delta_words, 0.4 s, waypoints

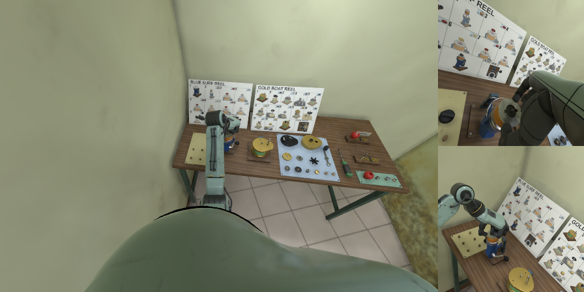R 49 707 606, 2 100 2, 62 -3 78, 31, tips 20 22 135, 21 91 138, 8 52 78, -13 50 70. Camera 884, 0 80 60, 100 0 0

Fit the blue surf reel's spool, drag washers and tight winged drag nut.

R right 0 open 2t500498504i500501503m500500504r500499503
